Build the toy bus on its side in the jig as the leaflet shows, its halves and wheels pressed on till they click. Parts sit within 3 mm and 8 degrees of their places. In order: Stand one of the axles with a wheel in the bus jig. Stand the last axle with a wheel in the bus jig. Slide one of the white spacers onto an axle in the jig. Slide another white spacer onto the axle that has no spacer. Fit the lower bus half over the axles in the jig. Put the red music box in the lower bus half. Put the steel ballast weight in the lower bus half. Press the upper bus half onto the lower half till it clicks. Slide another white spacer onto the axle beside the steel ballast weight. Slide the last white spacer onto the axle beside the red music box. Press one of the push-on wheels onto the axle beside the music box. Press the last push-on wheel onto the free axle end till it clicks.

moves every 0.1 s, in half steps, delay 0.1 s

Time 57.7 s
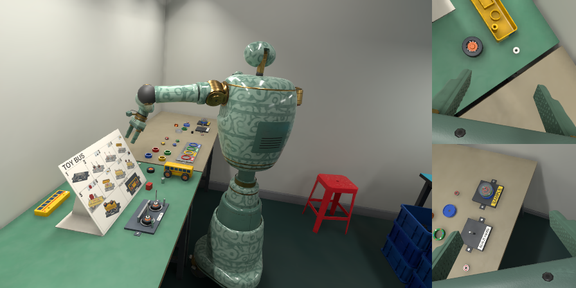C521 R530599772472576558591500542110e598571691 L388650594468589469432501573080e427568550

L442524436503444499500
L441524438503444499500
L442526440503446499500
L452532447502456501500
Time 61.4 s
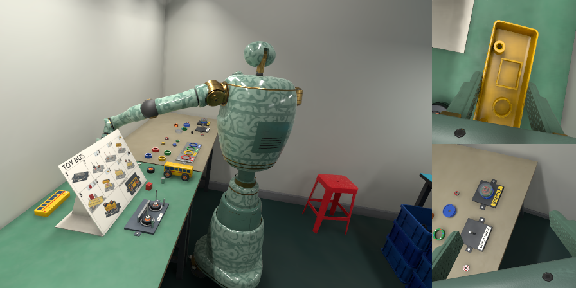C521 R530599772472576558591500542110e598571691 L369667561493590458401500517053e428578553

L522402489501504498500
L523400492501504498500
L522400489501504498500
L522400489501504498500e516414470
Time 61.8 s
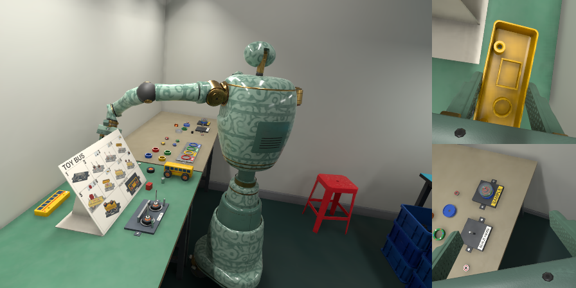C521 R530599772472576558591500542110e598571691 L373645559491591459402500520053e429556545

L522398489501504498500
L522398489500504500500
L522400489498504499500
L522400489501506498500
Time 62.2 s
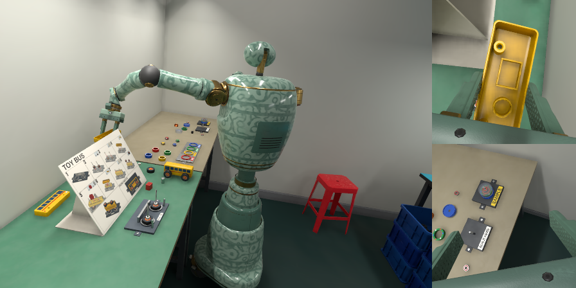C521 R530599772472576559591500542110e598571691 L378623557489591459403499524053e435538539

L526404489501508498500
L547426480500512500500
L570454470500518500500e562444452
L586478463501520498500
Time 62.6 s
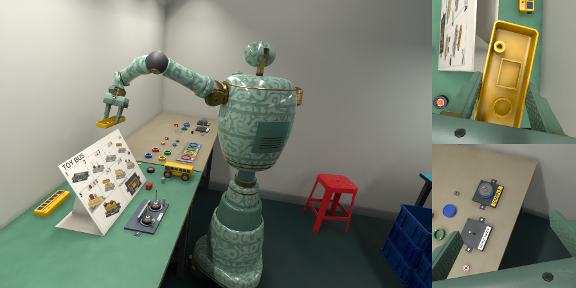C521 R530599772472576558591500542110e598572691 L386606554486591460405499532053e446524531

L591494461501522498500
L591508461499524497500
L588520464499522497500
L577544468501518498500
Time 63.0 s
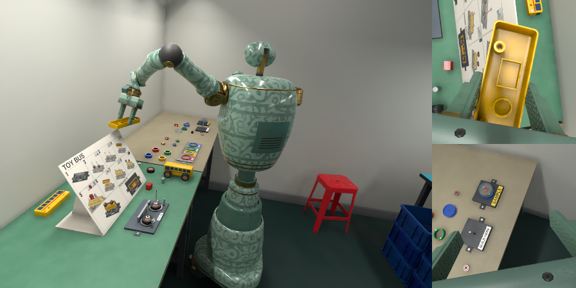C521 R530599772472576558591500542110e598572691 L406605546480591463412500548053e462517520

L567564473501516498500e528520462
L554566478500514500500e514526469
L543556483500512500500e506522479
L532540489500508500500e503516486
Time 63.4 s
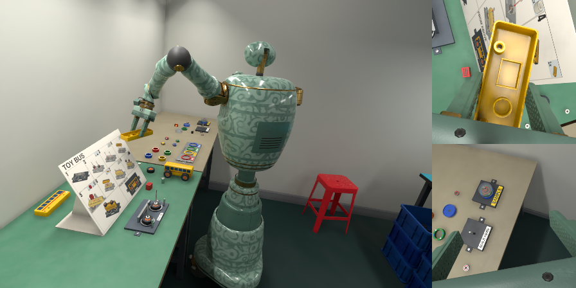C521 R530599772472576558591500542110e598571691 L419618540475591466419500558053e466522513

L520526493500504500500
L510512496
hold
L501500498
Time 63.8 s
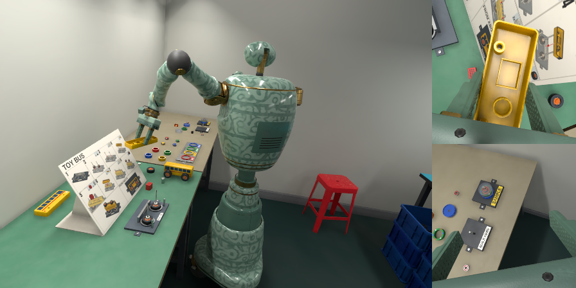C521 R530599772472576558591500542110e598571691 L423623539474591467421500561053e466524512

hold
B500500501
B503498508
B508494521
B513490536
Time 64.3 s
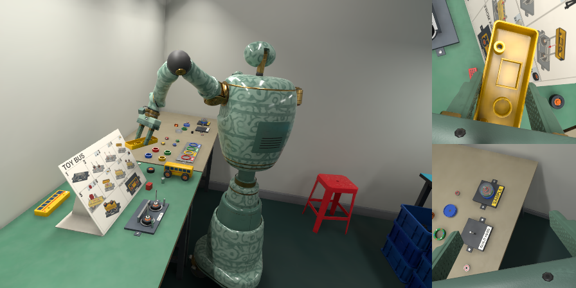C521 R527599772471576558590500544110e595571694 L424624537475591466419500559053e468524511

B517487549
B521484559
B523483566
B525482570
